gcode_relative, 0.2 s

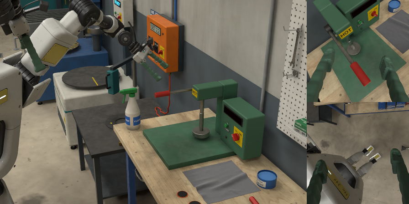R 356 -18 1661, -6 41 -91, 80 -53 -29, 124. L 444 803 1336, 68 24 -69, 4 -95 -30, 91. Camera 1227 -984 2064, -38 82 -42, 91 42 -1

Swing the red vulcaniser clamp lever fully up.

T1 G91 G1 X0.0 Y0.1 Z0.0
T2 G91 G1 X-0.7 Y4.5 Z-3.0 A-3.1 B-1.3 C7.3 S86.7
